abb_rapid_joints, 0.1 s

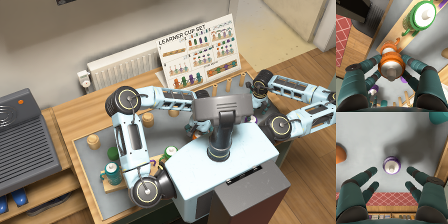R joints 110 100 -127 125 -103 78 -62, 327 -399 95, 0 0 -100, 0 -100 0, 60, tips 19 -38 131, 19 38 131, -19 38 131, -19 -38 131. L joints 119 -4 -109 108 -67 63 131, 288 -87 186, 1 0 -100, 87 50 1, 38, tips 19 26 130, 19 -28 131, -19 -28 131, -19 27 131. Torso joints 623. Base. Camera -359 343 1403, 54 -25 -81, -45 -89 -3
T_ROB_R: MoveAbsJ [109.6,100.3,-126.8,125.4,-103.1,77.9,-62.3], vmax, fine, tool0;
T_ROB_R: g_MoveTo 60.2;
T_ROB_R: Set_thumb [18.9,-38.1,130.6];
T_ROB_R: Set_index [18.6,38.3,130.8];
T_ROB_R: Set_middle [-18.6,38.1,130.6];
T_ROB_R: Set_ring [-18.6,-38.1,130.7];
T_ROB_L: MoveAbsJ [118.8,-3.8,-109.3,108.1,-67.0,63.1,131.2], vmax, fine, tool0;
T_ROB_L: g_MoveTo 37.7;
T_ROB_L: Set_thumb [19.4,26.3,130.1];
T_ROB_L: Set_index [18.6,-27.5,130.7];
T_ROB_L: Set_middle [-18.6,-28.4,130.6];
T_ROB_L: Set_ring [-18.6,26.8,130.6];
Set_torso [623.2];
Set_base [0.0,0.0,0.0];

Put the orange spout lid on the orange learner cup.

T_ROB_R: MoveAbsJ [109.6,100.3,-126.8,125.4,-103.1,77.9,-62.2], vmax, fine, tool0;
T_ROB_R: Set_thumb [18.9,-37.9,130.6];
T_ROB_R: Set_index [18.6,38.5,130.8];
T_ROB_R: Set_ring [-18.6,-37.9,130.7];
T_ROB_L: MoveAbsJ [120.4,-5.3,-111.2,109.4,-65.7,59.8,148.1], vmax, fine, tool0;
T_ROB_L: g_MoveTo 22.9;
T_ROB_L: Set_thumb [18.5,3.3,122.0];
T_ROB_L: Set_index [18.6,6.0,116.4];
T_ROB_L: Set_middle [-18.6,6.0,116.3];
T_ROB_L: Set_ring [-18.6,-5.5,117.2];
Set_base [0.0,0.1,0.0];
